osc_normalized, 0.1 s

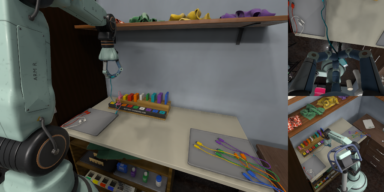R 407 53 368, -1 0 -100, -34 -94 0, 4, tips 0 -2 132, 13 7 132, -11 6 131. Base. Camera -144 -360 551, 85 35 -40, 38 -93 0

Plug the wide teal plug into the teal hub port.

[-0.015, -0.012, 0.057, 0.000, 0.000, 0.000, 0.99, 0.000, 0.000, 0.000, 0.000, 0.000, 0.000, 0.000, 0.000, 0.000, 0.000, 0.000, 0.000]
